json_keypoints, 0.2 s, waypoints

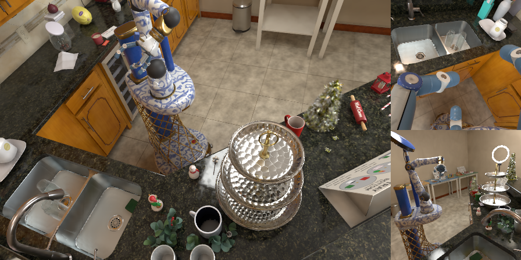R 263 -188 468, -9 -86 -50, -96 22 -20, 77, tips 0 -3 139, 59 34 147, -59 34 147. Base. Camera 1092 -437 1110, -51 30 -81, 63 76 -12
{"arm": {"points": [273.8, -84.3, 527.8, 308.7, -198.4, 477.7, 216.4, -177.4, 458.6], "thumb": [0.0, -3.3, 139.2], "index": [58.6, 34.0, 146.8], "middle": [-58.6, 33.9, 146.8]}, "base": [0.0, 0.0, 0.000]}

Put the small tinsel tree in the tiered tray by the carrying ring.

{"arm": {"points": [273.8, -84.3, 527.8, 311.4, -199.0, 478.4, 213.7, -176.7, 458.1], "thumb": [0.0, 15.7, 121.2], "index": [58.0, 33.8, 146.9], "middle": [-58.0, 33.8, 146.9]}}
